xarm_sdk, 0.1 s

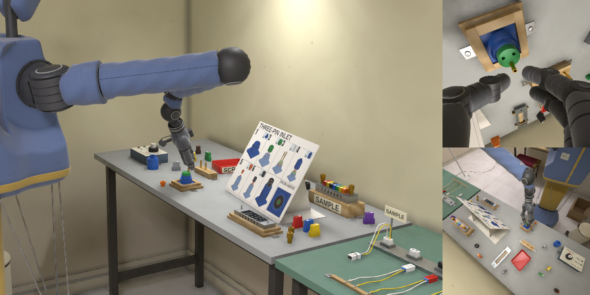R 699 -151 102, 48 16 -86, 40 84 38, 20, tips 0 -19 178, 15 17 176, -15 30 178. Camera -1011 -2245 859, 65 72 -25, 75 -66 1
arm.set_servo_cartesian([699.0, -150.7, 101.8, 156.2, 19.7, 146.1])
arm.set_gripper_position(113)
arm.move_thumb(0.0, -19.4, 177.7)
arm.move_index(15.2, 16.7, 175.5)
arm.move_middle(-15.2, 30.1, 177.9)

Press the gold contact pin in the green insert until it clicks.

arm.set_servo_cartesian([700.3, -161.4, 103.0, 156.2, 19.6, 152.1])
arm.set_gripper_position(106)
arm.move_thumb(0.0, -18.5, 176.8)
arm.move_index(15.2, 16.6, 176.5)
arm.move_middle(-15.2, 30.1, 177.8)
